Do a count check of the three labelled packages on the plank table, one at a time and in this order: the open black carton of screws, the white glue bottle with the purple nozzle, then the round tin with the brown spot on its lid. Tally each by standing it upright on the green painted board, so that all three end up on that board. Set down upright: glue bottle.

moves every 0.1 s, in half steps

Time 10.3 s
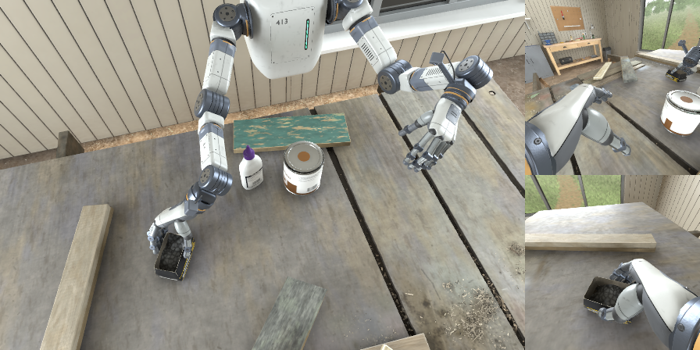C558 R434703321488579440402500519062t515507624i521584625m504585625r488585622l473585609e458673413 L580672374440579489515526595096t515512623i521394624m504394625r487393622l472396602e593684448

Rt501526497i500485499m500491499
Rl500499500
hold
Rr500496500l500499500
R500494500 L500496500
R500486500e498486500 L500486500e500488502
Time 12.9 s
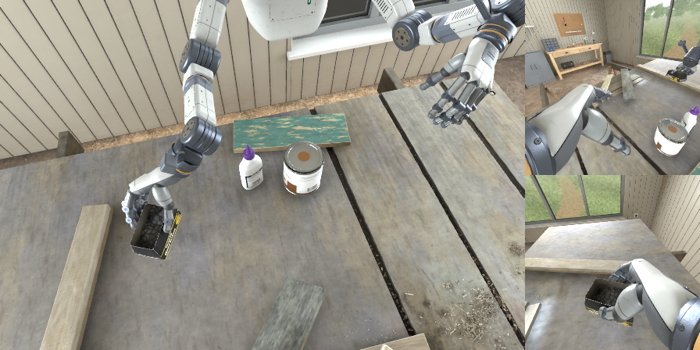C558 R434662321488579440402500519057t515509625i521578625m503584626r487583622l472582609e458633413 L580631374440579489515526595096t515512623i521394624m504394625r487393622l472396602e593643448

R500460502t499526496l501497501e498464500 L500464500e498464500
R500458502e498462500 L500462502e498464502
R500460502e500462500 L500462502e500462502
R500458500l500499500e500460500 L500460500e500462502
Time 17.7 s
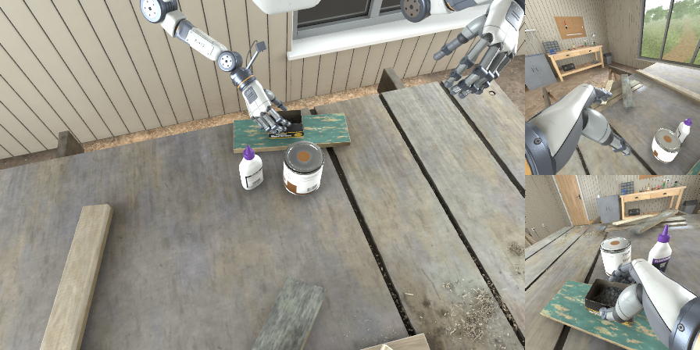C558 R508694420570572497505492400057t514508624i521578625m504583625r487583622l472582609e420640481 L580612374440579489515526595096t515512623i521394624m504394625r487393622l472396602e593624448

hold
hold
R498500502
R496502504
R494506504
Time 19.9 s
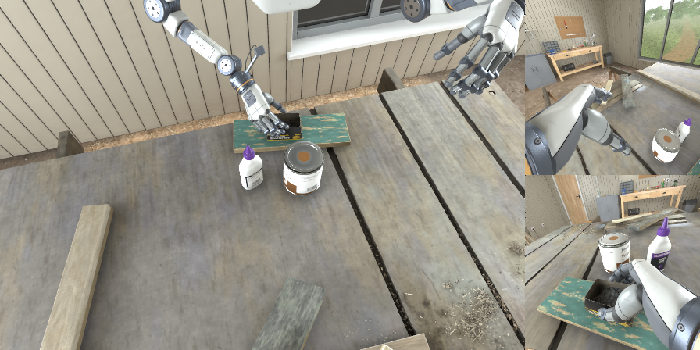C558 R507698421570571497504492400060t516506624i521578625m504585626r487584622l472582609e422641483 L580612374440579489515526595096t515512623i521394624m504394625r487393622l472396602e593624448

Rt500496500i500508500m500505500r500506500l500505500
Rt500484499i500520500m500518499r500515500l500515496
Rt499487500m500514500
Rt499492500m500508500l501509497
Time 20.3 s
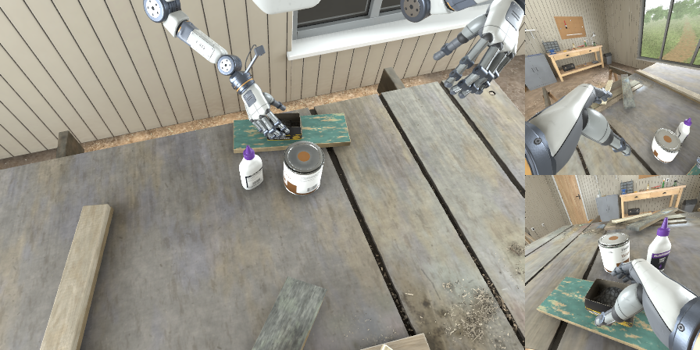C558 R506697421570571497504492400092t515492624i521598626m504600625r487598622l472597606e421641483 L580612374440579489515526595096t515512623i521394624m504394625r487393622l472396602e593624448

Rt499500500r501503500
Rt500502500
Rl500501500
hold
Rl499501500
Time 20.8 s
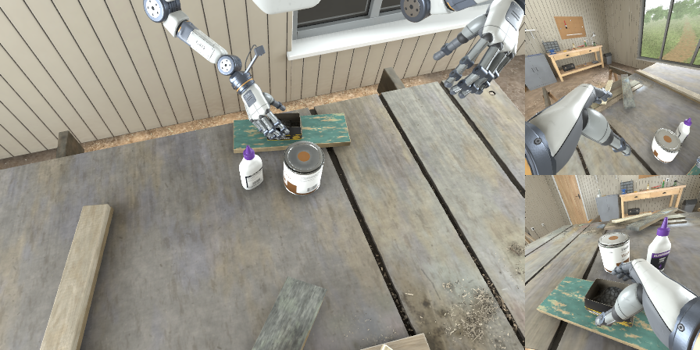C558 R506698421570572497504492400090t515494624i521599625m504600626r488600622l473599605e421641483 L580612374440579489515526595096t515512623i521394624m504394625r487393622l472396602e593624448

hold
hold
R500482502t500508500i500493500m500494500r500494500l500494503
R500462502t500512500i500488500m500489500r500489500l500490504
R500438502496494504500t500512500i500489500m500489500r500489500l501490504
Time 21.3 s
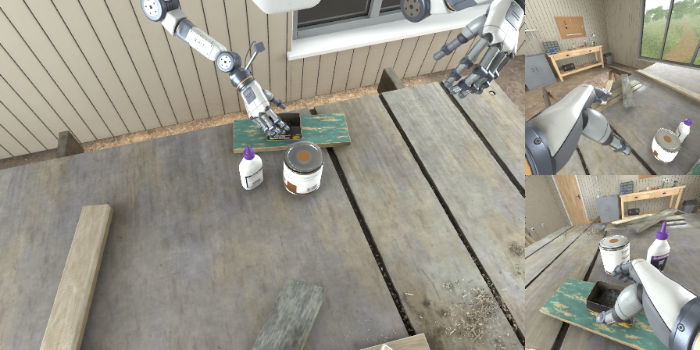C558 R506694421570572497504492400077t515501625i521592626m504594626r488594622l472594607e420639483 L580612374440579489515526595096t515512623i521394624m504394625r487393622l472396602e593624448

R502418500494488508500t500501500i500501500m501500500r500494500l500496502
R502410498495480514500t500508500i500497500m500498500r500495500l500496500
R500410492493474518500t500504500i500496500m500495500l500497500
R489422477491472523500t500508500i500496500m500496500
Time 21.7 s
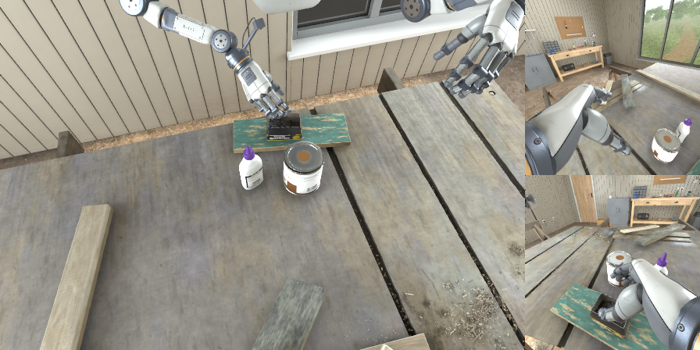C558 R506676420562578502518488402063t515509625i521587626m504589626r488586622l473585610e411627469 L580612374440579489515526595096t515512623i521394624m504394625r487393622l472396602e593624448

R480434459489470523500t501516499i500492500m500494499l499502499
R471458442491470523500t500504500i500498500m500499500
R466478428491470523500t500495500i501500500m500499500
R463490420491470521500
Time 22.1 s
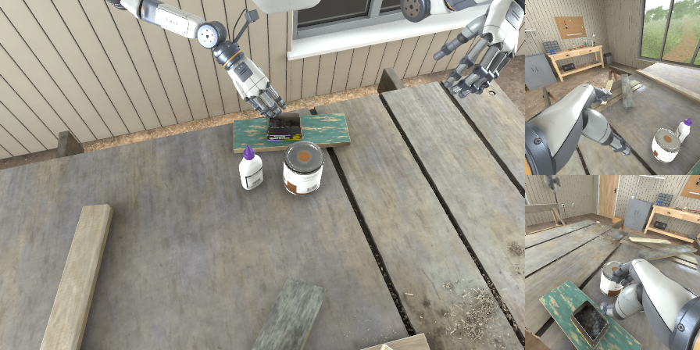C558 R501666410549587508538487408050t516518624i521582626m504585625r488585622l473583611e407611454 L581612374440579488515526595096t515512623i521394624m504394625r487393622l472396602e593624448

R463494420489470521500i500502500l499504498
R461496420489470523500l499504498
R463496422489470523500
R465498424489472521500
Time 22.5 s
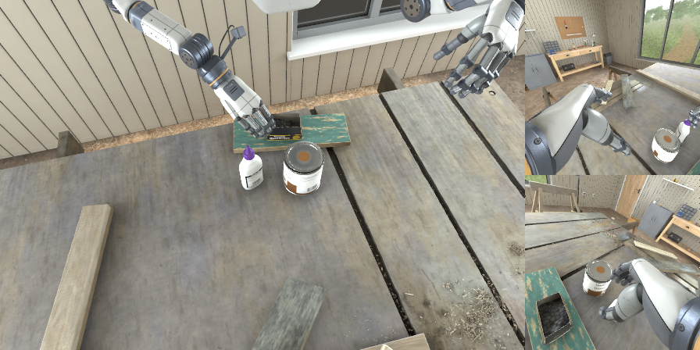C558 R490665391530595510561489421060t515509625i521584626m504585625r488585622l473583611e410609447 L580612374440579489515526595096t515512623i521394624m504394625r487393622l472396602e593624448

R468498430489474519500
R475498447493480514500
R484498465495486510500
R491498482496492504500
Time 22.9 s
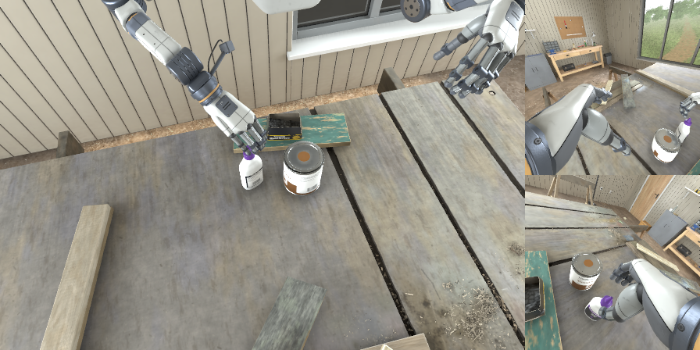C558 R484665379519598509572492431060t515509625i521584626m504585625r488585622l473584611e415612440 L580612374440579489515526595096t515512623i521394624m504394625r487393622l472396602e593624448

hold
R500500500
hold
R500504500t500505500i500496500m500495500r500495500l499502498
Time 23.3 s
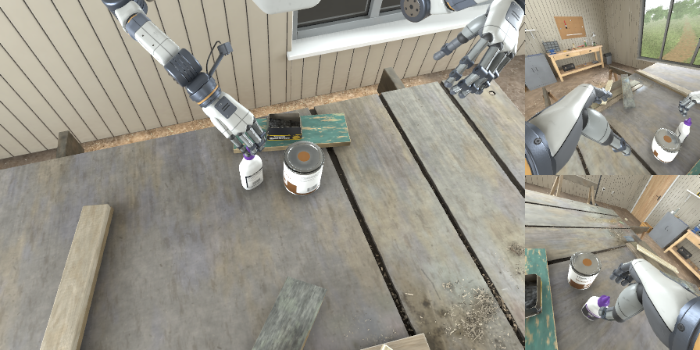C558 R484665378518598508574492433060t515509625i521584626m504585625r488585622l473584611e415612440 L580612374440579489515526595096t515512623i521394624m504394625r487393622l472396602e593624448

R500512500
R500524498500500502500i500496500
R500538496t500504500l500497499
R498550498t500511498i500494499m500497499l500497500
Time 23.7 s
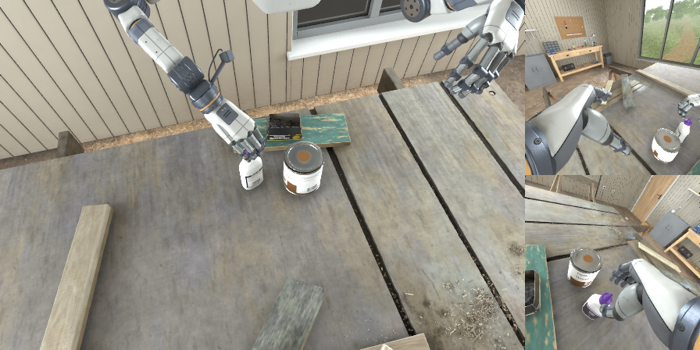C558 R483671377517598508574493433050t515515625i521580626m504580625r488581622l473583609e416614440 L581612374440579489515526595096t515512623i521394624m504394625r487393622l472396602e593624448

R498550498500502500500t500504500i500497500m500498500
R500538498t500497500i500501500m500499500
R500530500i500503500m500501500
R500524500m500501500
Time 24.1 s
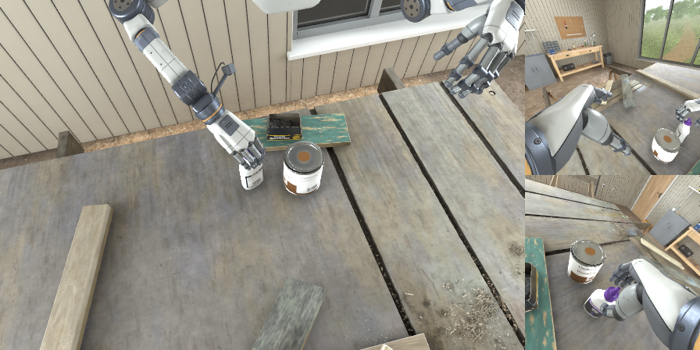C558 R483679377517598508573493432049t515515624i521579625m504579625r488580622l473582609e417618440 L580612374440579489515526595096t515512623i521394624m504394625r487393622l472396602e593624448

R500514500
hold
hold
Rt500505500i500495500m500495500r500495500l500494500
hold
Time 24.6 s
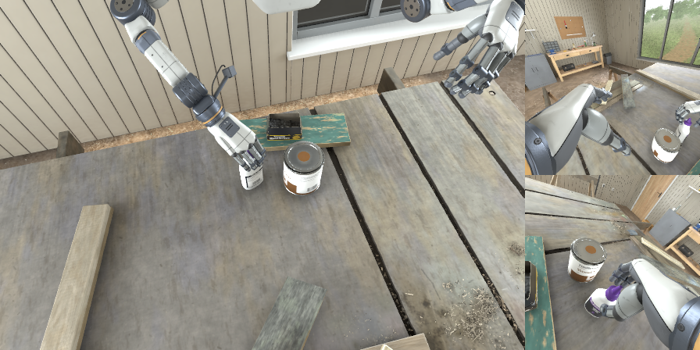C558 R483681377517598508573493432049t515515624i521579625m504578625r488580622l473581609e418618440 L580612374440579489515526595096t515512623i521394624m504394625r487393622l472396602e593624448

Rt500505500i500495500m500495500r500495500l500494500
Rt500504500i500495500m500495500r500494500l500494500
Rt500504500i500496500m500495500r500494500l500494500
Rt500504500i500496500m500495500r500494500l500495500
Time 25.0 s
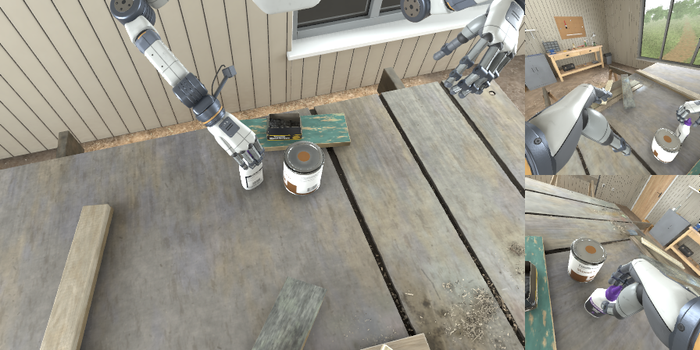C558 R483681377517598508573493432036t515521624i521572625m504571625r488572622l473572609e418618440 L580612374440579489515526595096t515512623i521394624m504394625r487393622l472396602e593624448

Rt500504500i500496500m500495500r500494500l500495500
Rt500504500i500496500m500495500r500494500l500495500
Rt499504500i500496500m500495500r500494500l500495500
Rt499504500i500496500m500495500r500494500l500495500
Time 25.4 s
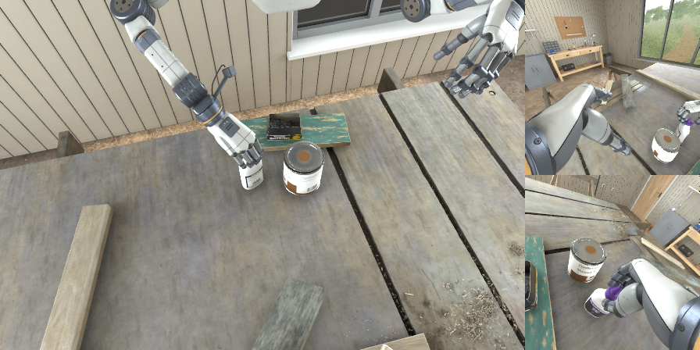C558 R483681377517598508573493432027t515525624i521567625m504566626r488565622l473566609e418618440 L580612374440579489515526595096t515512623i521394624m504394625r487393622l472396602e593624448

Rt499500500i500496500m500500499r500494500l500495500
Ri500496500m500500499r500494500l500495500
Ri500495500r500494500l500495500
Ri500495500r500494499l500495500
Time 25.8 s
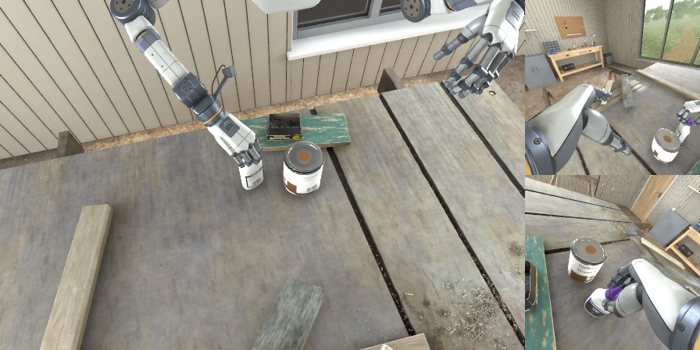C558 R483680377517598508573493432025t515524625i521562626m504566625r488556622l473559609e418618440 L580612374440579489515526595096t515512623i521394624m504394625r487393622l472396602e593624448

Rt500504499i500499500r500502499l500501500
Rt501509498i500499499m500499500
Rt501509498i500499499
Rt501509498i500496498m500498499
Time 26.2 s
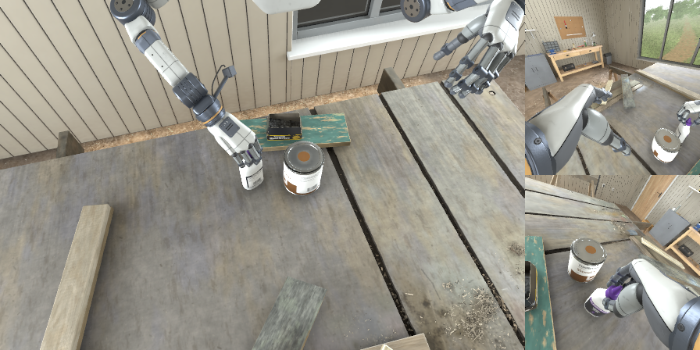C558 R483681377517598508573493432022t515527624i521563625m504567625r488559621l473561609e418618440 L580612374440579489515526595096t515512623i521394624m504394625r487393622l472396602e593624448

Ri500494499m500496499
Rt500508498i500494498
Rt500509499
R500498500t500509498
R500486500
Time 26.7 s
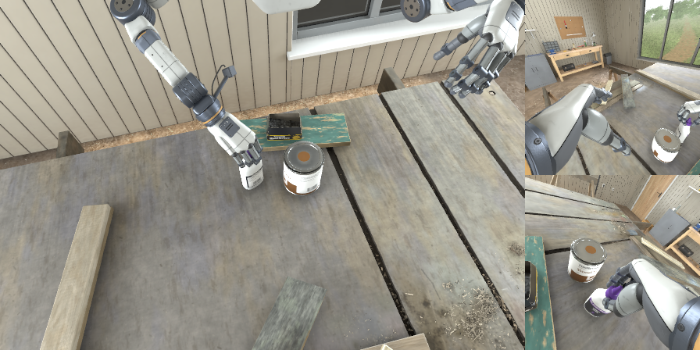C558 R483680377517598508573493432021t515527624i521562625m504566625r488559621l473561609e418618440 L580612374440579489515526595096t515512623i521394624m504394625r487393622l472396602e593624448

R500468502500498500500
R499444512500488500500t501510498m501495498
R498428530500478500500t501511498i499494499
R493436556500472500500t501513497i499493498m501494498
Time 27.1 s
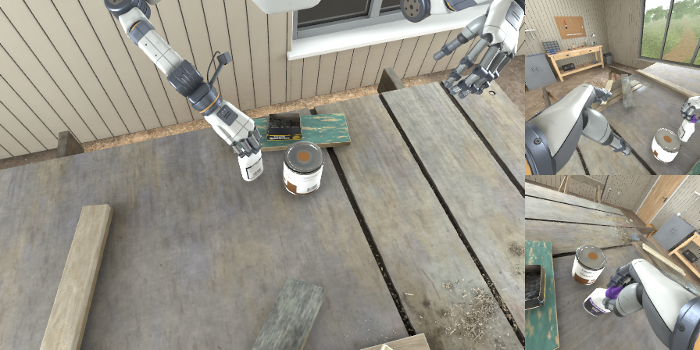C558 R483672379516598509577493437021t515528624i521562625m504566625r488559621l473561609e415614441 L580612374440579489515526595096t515512623i521394624m504394625r487393622l472396602e593624448

R491454581500470500500
R490474599500468500500m500494498
R490490603500468500500
R492504603502468500500
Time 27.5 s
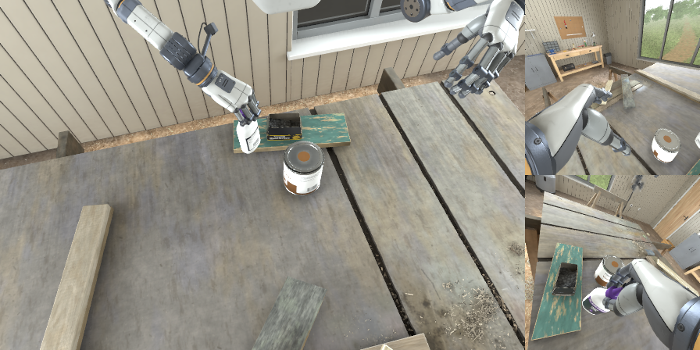C558 R481664397513598511589493455021t515528624i521561625m504566625r488559621l473561609e408605450 L580612374440579489515526595096t515512623i521394624m504394625r487393622l472396602e593624448

R492512599502470498500
R493524583502474498500
R493534558502480500500
R498534532502488500500
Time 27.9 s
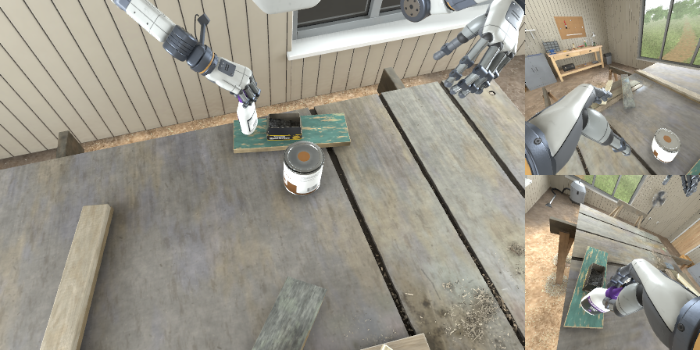C558 R479668416511598515597493475021t515528624i521561625m504566626r488559621l473561609e405599455 L580612374440579489515526595096t515512623i521394624m504394625r487393622l472396602e593624448

R499528512
R500518504
hold
hold
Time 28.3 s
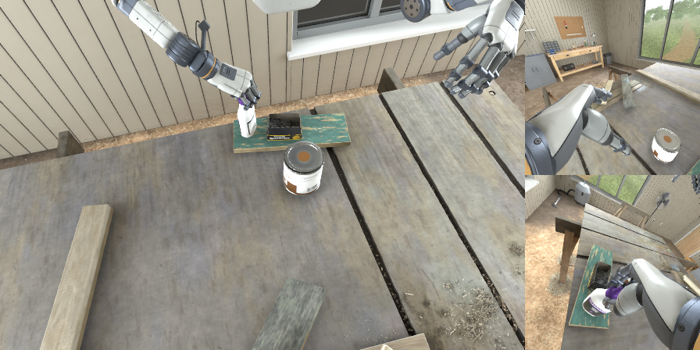C558 R479673419510598515597493478021t515528624i521561625m504566626r488559621l473561609e405601455 L580612374440579489515526595096t515512623i521394624m504394625r487393622l472396602e593624448

hold
R498500498
R496504496
R496506498
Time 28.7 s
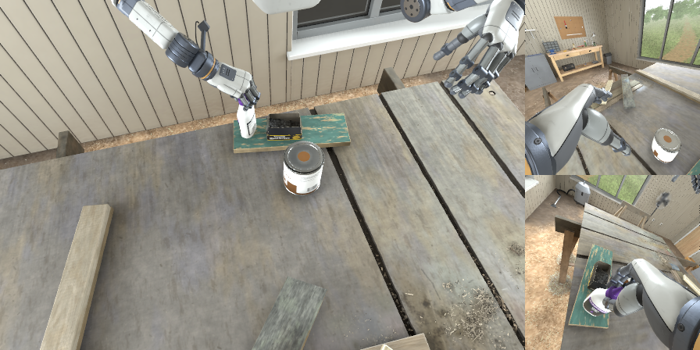C558 R479673419510598515597493478021t515528624i521561625m504566626r488559621l473561609e405601455 L580612374440579489515526595096t515512623i521394624m504394625r487393622l472396602e593624448

R498508498
R498510500
R500510500
R500510500
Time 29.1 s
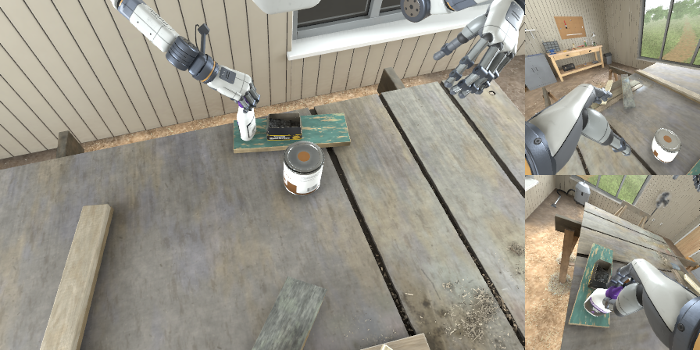C558 R478675419511598515597493478021t515528624i521561625m504566625r488559621l473561609e405602454 L580612374440579489515526595096t515512623i521394624m504394625r487393622l472396602e593624448

R498498500
hold
hold
hold
hold
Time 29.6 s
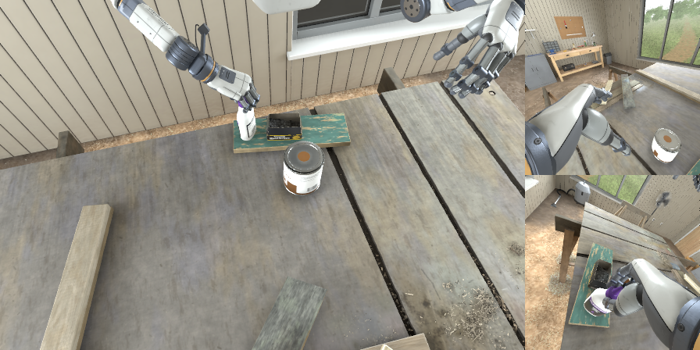C558 R478675419510598515597493478020t515528624i521561625m504566625r488559621l473561609e405602455 L580612374440579489515526595096t515512623i521394624m504394625r487393622l472396602e593624448

hold
Rt501507498i500497499m500496498
R500500500t500501500i500499500m500499500
Rt500498500i500502500m500502500r500502500l500502500
Rt500496500i500504500m500504500r500505500l500505500
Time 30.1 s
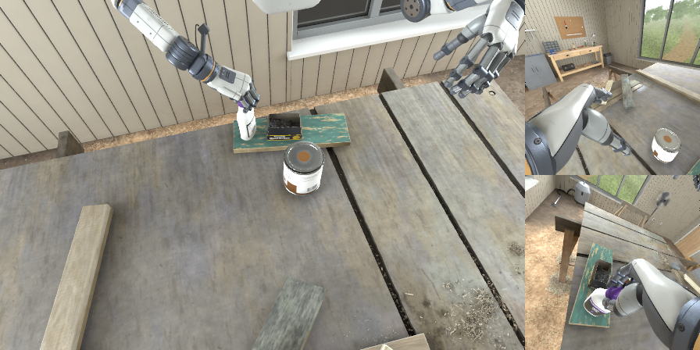C558 R478675419510598515597493478023t515526625i521562625m504567626r488560621l473562609e405602455 L580612374440579489515526595096t515512623i521394624m504394625r487393622l472396602e593624448

Rt500492500i500511500m500509500r500511500l499514500
Rt500487500i500519500m500513500r500517500l499517500
Rt500490500i500519499m500509500r500515500l500513500
Rt500495500i500508500l500508500
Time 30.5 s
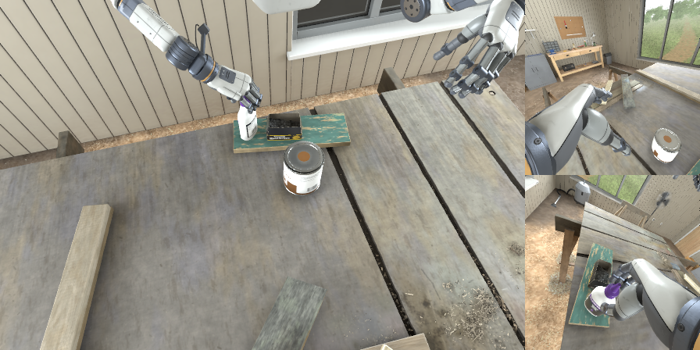C558 R478675419510598515597493478049t515515625i521580625m504579626r488576621l472578609e405602455 L580612374440579489515526595096t515512623i521394624m504394625r487393622l472396602e593624448

Ri500500501r500504500
Ri500496501l500502500
hold
hold
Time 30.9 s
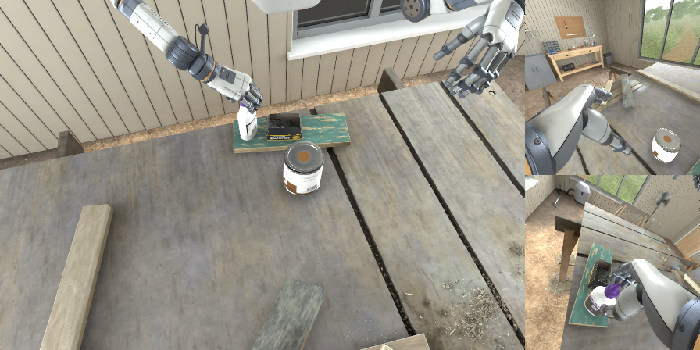C558 R478675419510598515597493478050t515514625i521579626m504579625r488580621l472582609e405602455 L580612374440579489515526595096t515512623i521394624m504394625r487393622l472396602e593624448

R500484500 L494518502502498504500
R498462500 L486540505503496510500
R490436493 L475566510505494518500
R479422485 L467586514505494524500
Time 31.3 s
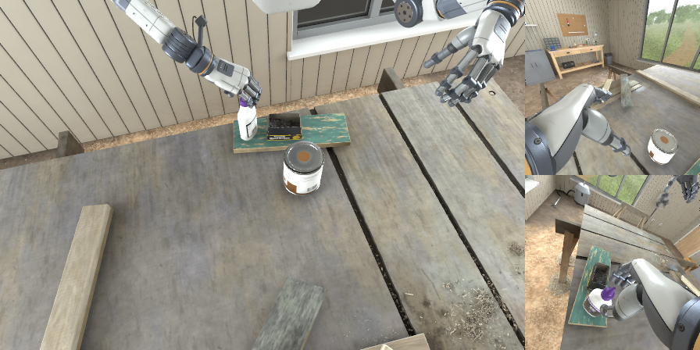C558 R477667418510598515597493478050t515514625i521579626m504579625r488580621l472582609e404597456 L577620375435575489511524596096t515512623i521394624m504394625r487393622l472396602e590631451

R460428468500498500500 L463598514508492526500
R441444453 L463602514508492526500e463568554
R426462440 L461606514508492528500e470560562
R420478437 L461606516508490528500e478550565
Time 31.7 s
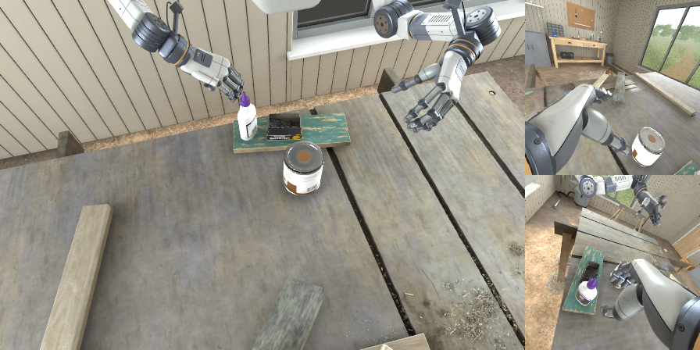C558 R468655411510598515597493478050t515514625i521579626m504579625r488580621l472582609e403592458 L570638378423563488502521598096t515512623i521394624m504394625r487393622l472396602e583646463

R422486436 L461606516508490526500e480542563
R428490442 L459606516508492526500e487532557
R443492453 L459606516508492528500e485526549
R462496468 L461604516508490528500e484520539
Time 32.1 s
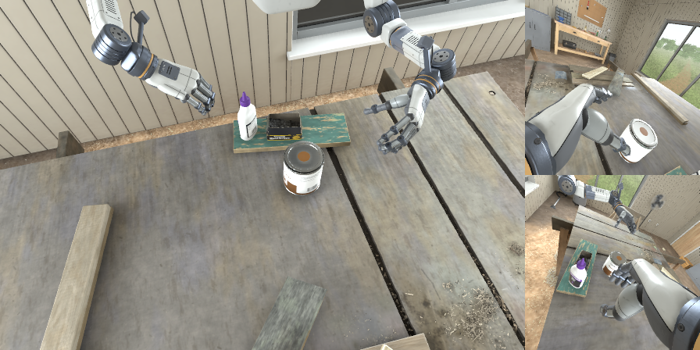C558 R452652398511598515597493478050t515514625i521579626m504579625r488580621l472582609e405597454 L561661381413547486492515599096t515512623i521394624m504394625r487393622l472396602e579653475

R481498483 L453604515508490528500e484514529
L444598509508492528500e481510513
R500500500 L434586504508492526500e464510498
L428568498507492524500
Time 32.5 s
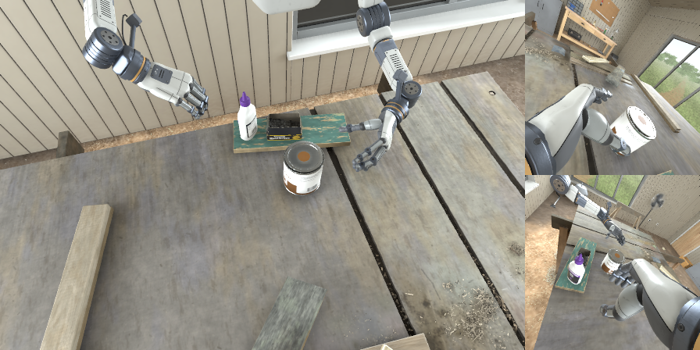C558 R448651395510598516597493478050t515514625i521579626m504579625r488580621l472582609e405598453 L548684384405526481482505598096t515512623i521394624m504394625r487393622l472396602e574656478

L438544496505492518500
L456524495505494512500
L478510497502498506500
L492502498
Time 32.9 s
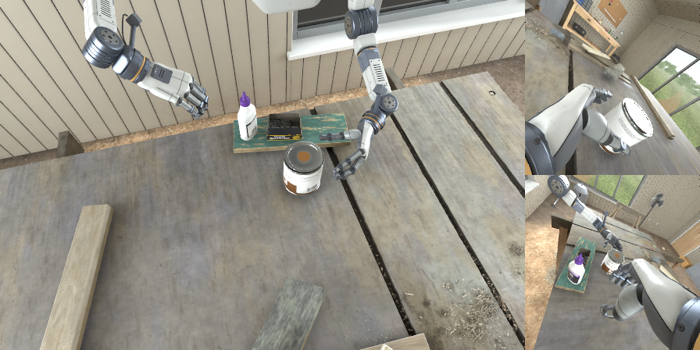C558 R448651395510598515597493478050t515514625i521579626m504579625r488580621l472582609e405598453 L538690383404518478478500597096t515512623i521394624m504394625r487393622l472396602e566656476

hold
L500500500
hold
Lt500503499i500496498m500498499
Lt500511495i500486493m500492496r500495498l500498499
Lt500518489i500481488m500485491r500489494l499493495
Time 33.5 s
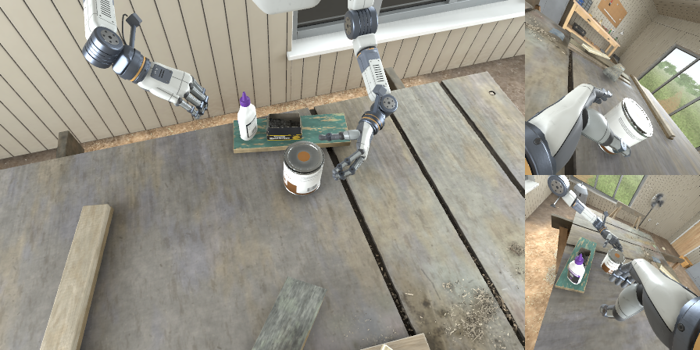C558 R448651395510598515597493478050t515514625i521579626m504579625r488580621l472582609e405598453 L537690383404517478478500597096t515515622i521392623m504391624r487392621l472395602e566656476

Lt504521485i500480486m500484489r500480487l498485488
Lt500514488i500486488m500484488r500485488l498483485
Lt500507493i500492492m500489491r500491492l499488488
Lt497502497r500494494
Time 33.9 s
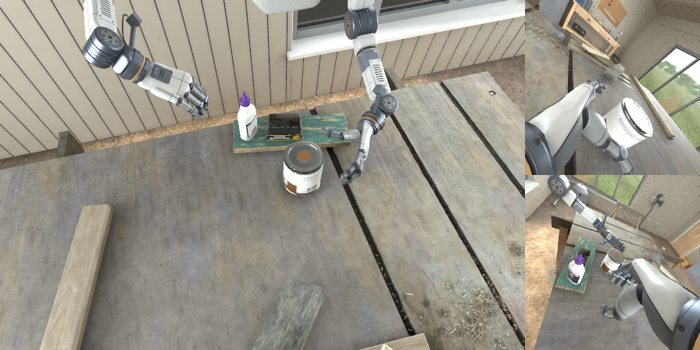C558 R448651395510598515597493478050t515514625i521579626m504579625r488580621l472582609e405598453 L537690383404517478478500597096t517535608i521372609m504374612r487375609l470380590e566656476

Lt499501499r500495496l499496495
L498502500t499497503i500504503m500504503r500501501l500499499
L488508497t500493505i500506504m500504502
L472514494t500497503i500504503m500504503
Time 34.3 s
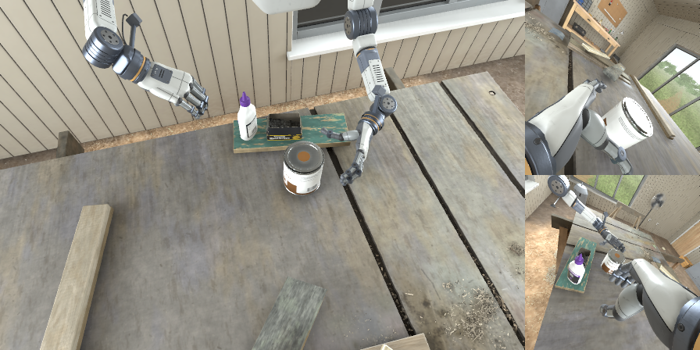C558 R448651395510598515597493478050t515514625i521579626m504579625r488580621l472582609e405598453 L536691382404517478478500597096t515533609i521373610m504373611r487373607l470378587e565656476

L451522491t500491506i500505503m500503501
L437528488t501479511i500512506m500507503e478490471
L437524488t500498501i500501501m500501500e482488473
L443518491t500491505i500505503m500503502e483490477
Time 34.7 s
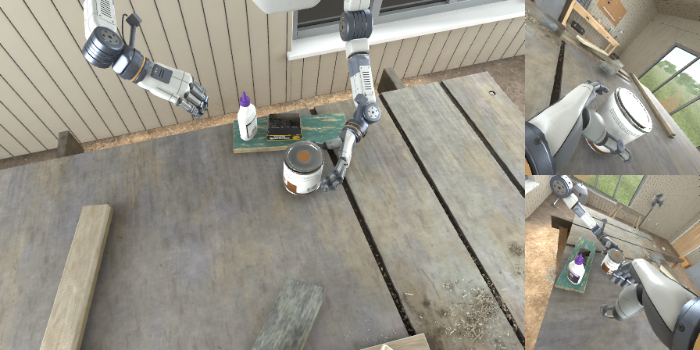C558 R448651395510598515597493478050t515514625i521579626m504579625r488580621l472582609e405598453 L524696380404517478478500598096t515519618i521382615m504378613r487374608l470378588e561654470

L457510492t500513492i500492496m500496499e485494485
L470506496t500510494e489496489
L484504499
hold
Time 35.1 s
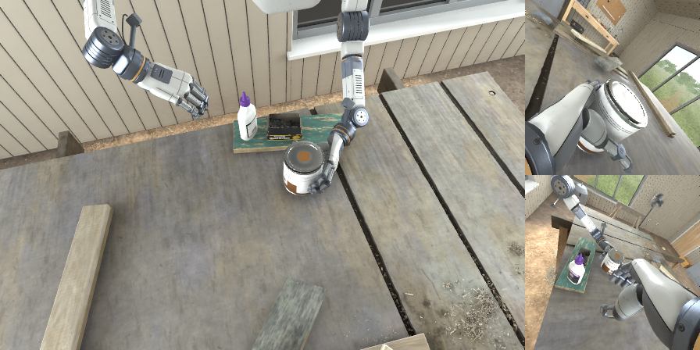C558 R448651395510598515597493478050t515514625i521579626m504579625r488580621l472582609e405598453 L517697379404517478478500597096t515531611i521375611m504374612r487374608l470378588e558653468

hold
hold
Lt500496503i500505504m500505504r500504504l501505505
hold
Lt500496503i500505504m500505504r500505504
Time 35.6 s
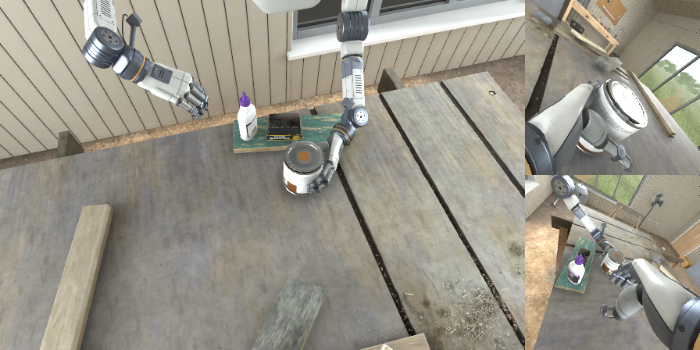C558 R448651395510598515597493478050t515514625i521579626m504579625r488580621l472582609e405598453 L517697379404517478478500597096t515529612i521378614m504378615r487376611l471382591e558653468

Li500505504m500505504r500506504l501504503
Lt500498501i500505503m500505503r500506504l500504503
Lt500501500i500503502m500505503r500505504l500503503
Lt500504497i500500499m500505503r500505503l500503503
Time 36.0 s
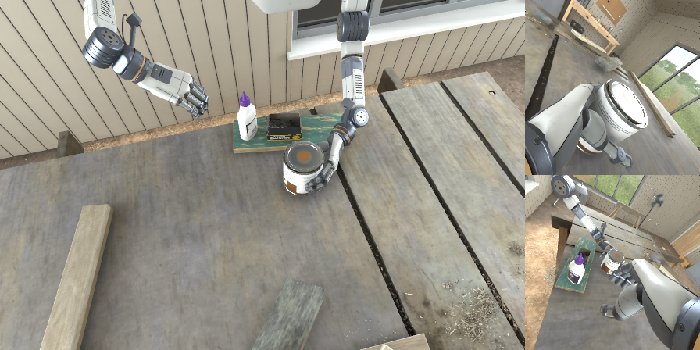C558 R448651395510598515597493478050t515514625i521579626m504579625r488580621l472582609e405598453 L517697379404517478478500597096t515527614i521382617m504384619r488384616l472386595e558653468

Lm500504503r500506503l500504504
Li500499499m500504503r500506503l500505503
Lt500501499i500498499m500504503r500505503l500504503
Li500498499m500505503r500499500l500505503
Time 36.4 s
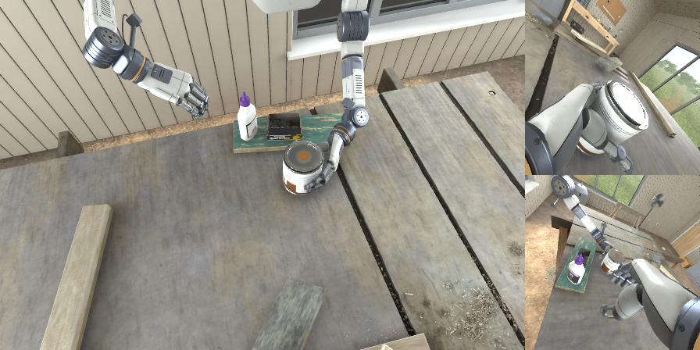C558 R448651395510598515597493478050t515514625i521579626m504579625r488580621l472582609e405598453 L518697379404517478478500597096t515531611i521381615m504389623r488389620l472392600e558653468

L498500500m500505502
Lm500506502r500497498
Lt500501500m500505501
Lm500499500r500501500l500498499
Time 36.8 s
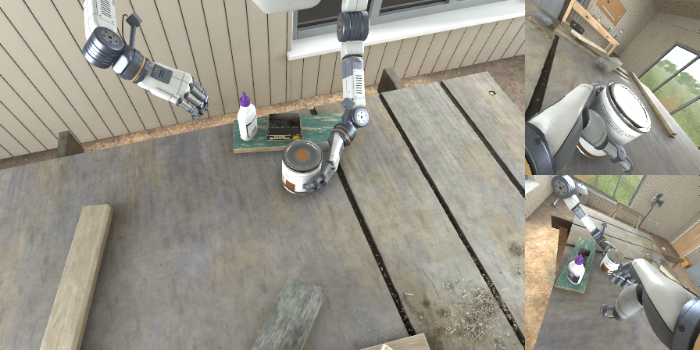C558 R448651395510598515597493478050t515514625i521579626m504579625r488580621l472582609e405598453 L518697379404518478478500597096t515532611i521380615m504393625r488386618l472396602e558653467

Lt500495503i500503501m500501500
hold
Lt500494504i500503502m500503501
Lt500494503i500504503m500504501l500502501
